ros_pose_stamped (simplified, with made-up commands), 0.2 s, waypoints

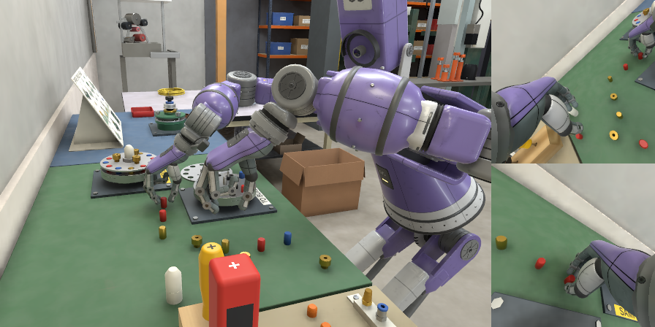R 642 -77 28, 0 0 -100, 99 -17 0, 17, tips 15 29 124, 23 61 126, 7 61 126, -10 40 66. L 555 243 154, 0 0 -100, -98 19 0, 33, tips 15 -23 125, 24 -71 126, 6 -71 126, -10 -40 66. Base. Camera 702 799 436, -28 -90 -34, -96 29 2
right_pose: {position: {x: 0.6420, y: -0.0768, z: 0.0280}, orientation: {x: 0.765, y: 0.644, z: 0.000, w: 0.001}}
right_gripper: {position: 0.0168}
right_thumb: {thumb_x: 0.0154, thumb_y: 0.0293, thumb_z: 0.1241}
right_index: {index_x: 0.0235, index_y: 0.0613, index_z: 0.1256}
right_middle: {middle_x: 0.0067, middle_y: 0.0610, middle_z: 0.1255}
right_ring: {ring_x: -0.0099, ring_y: 0.0400, ring_z: 0.0660}
left_pose: {position: {x: 0.5546, y: 0.2430, z: 0.1541}, orientation: {x: -0.634, y: 0.773, z: 0.001, w: 0.000}}
left_gripper: {position: 0.0330}
left_thumb: {thumb_x: 0.0152, thumb_y: -0.0230, thumb_z: 0.1248}
left_index: {index_x: 0.0236, index_y: -0.0707, index_z: 0.1258}
left_middle: {middle_x: 0.0059, middle_y: -0.0712, middle_z: 0.1259}
left_ring: {ring_x: -0.0098, ring_y: -0.0405, ring_z: 0.0655}
base: {forward: 0.0000, left: 0.0000, turn_left: 0.000}

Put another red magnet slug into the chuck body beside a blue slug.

right_pose: {position: {x: 0.6421, y: -0.0768, z: 0.0265}, orientation: {x: 0.765, y: 0.644, z: 0.000, w: 0.000}}
right_gripper: {position: 0.0087}
right_thumb: {thumb_x: 0.0154, thumb_y: 0.0328, thumb_z: 0.1241}
right_index: {index_x: 0.0235, index_y: 0.0553, index_z: 0.1256}
right_middle: {middle_x: 0.0067, middle_y: 0.0549, middle_z: 0.1256}
right_ring: {ring_x: -0.0099, ring_y: 0.0400, ring_z: 0.0661}
left_pose: {position: {x: 0.5547, y: 0.2427, z: 0.1539}, orientation: {x: -0.634, y: 0.773, z: 0.001, w: 0.000}}
left_thumb: {thumb_x: 0.0148, thumb_y: -0.0223, thumb_z: 0.1248}
left_index: {index_x: 0.0233, index_y: -0.0714, index_z: 0.1258}
left_ring: {ring_x: -0.0099, ring_y: -0.0405, ring_z: 0.0656}
base: {forward: 0.0000, left: -0.0002, turn_left: 0.000}
